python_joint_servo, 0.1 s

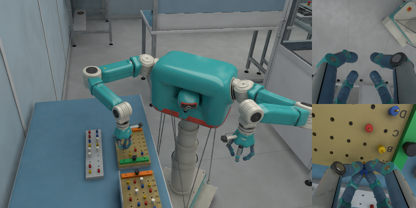R joints 82 52 -77 106 90 -83 65, 445 -177 75, 0 0 -100, 100 9 0, 8, tips 0 -11 123, 11 0 123, 0 11 124, -11 0 123. L joints 78 81 -51 108 -75 104 -42, 419 353 244, 1 0 -100, 0 -100 0, 32, tips 0 22 123, 22 0 123, 0 -23 124, -23 0 123. Torso joints 407. Base. Camera 1323 415 1045, -74 -36 -56, -46 89 4
right.servo_j([1.429, 0.908, -1.345, 1.844, 1.563, -1.449, 1.137])
right.gripper.move(0.008)
right.move_thumb(0.000, -0.011, 0.123)
right.move_index(0.011, 0.000, 0.123)
right.move_middle(0.000, 0.011, 0.124)
right.move_ring(-0.011, 0.000, 0.123)
left.servo_j([1.360, 1.410, -0.888, 1.886, -1.317, 1.821, -0.732])
left.gripper.move(0.032)
left.move_thumb(0.000, 0.022, 0.123)
left.move_index(0.022, 0.000, 0.123)
left.move_middle(0.000, -0.023, 0.124)
left.move_ring(-0.023, 0.000, 0.123)
torso.move(0.407)
base.move(0.000, 0.000, 0.000)

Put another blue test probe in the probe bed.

right.servo_j([1.428, 0.879, -1.347, 1.901, 1.551, -1.450, 1.223])
right.gripper.move(0.000)
right.move_thumb(0.000, -0.007, 0.121)
right.move_index(0.006, 0.000, 0.121)
right.move_middle(0.000, 0.004, 0.120)
right.move_ring(-0.006, 0.000, 0.121)
left.servo_j([1.359, 1.409, -0.889, 1.886, -1.318, 1.821, -0.732])
left.move_thumb(0.000, 0.023, 0.123)
left.move_middle(0.000, -0.023, 0.123)
